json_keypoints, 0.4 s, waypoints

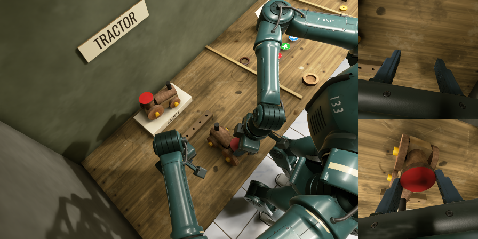R 290 145 118, 26 9 -96, -31 95 0, 56. L 403 319 138, 1 0 -100, 26 96 0, 58. Base. Camera 203 434 827, 38 -33 -86, -82 -55 -16
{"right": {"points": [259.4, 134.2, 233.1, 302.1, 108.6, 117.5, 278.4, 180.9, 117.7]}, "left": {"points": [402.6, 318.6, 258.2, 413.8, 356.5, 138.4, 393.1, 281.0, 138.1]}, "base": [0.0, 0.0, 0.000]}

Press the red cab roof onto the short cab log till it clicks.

{"right": {"points": [258.3, 134.3, 228.4, 299.6, 113.3, 112.8, 278.9, 176.3, 113.0]}, "left": {"points": [402.3, 318.5, 258.3, 413.6, 356.4, 138.5, 392.9, 280.9, 138.2]}}
